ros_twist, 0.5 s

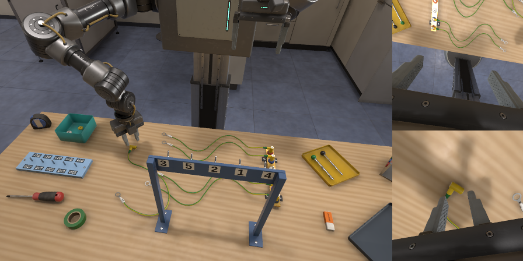R 412 -246 56, -4 -3 -100, -74 67 1, 34. L 346 174 454, 0 0 -100, 0 -100 0, 110. Camera 987 129 736, -70 -13 -70, -19 98 0

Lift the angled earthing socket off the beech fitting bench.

right_twist: {linear: {x: 0.034, y: -0.018, z: -0.042}, angular: {x: -0.04, y: 0.06, z: -1.37}}
right_gripper: {position: 0.025}
left_twist: {linear: {x: 0.000, y: 0.000, z: 0.000}, angular: {x: 0.00, y: 0.00, z: 0.00}}
left_gripper: {position: 0.110}
